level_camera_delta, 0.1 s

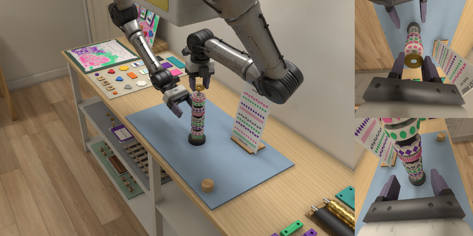R 37 806 1188, 59 40 -70, -76 0 -65, 72. L 79 664 1139, 0 100 0, 95 0 31, 41. Camera 1737, 0 58 81, 100 0 0

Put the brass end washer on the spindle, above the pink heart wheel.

R500500500500500500500 L500503501500500500497
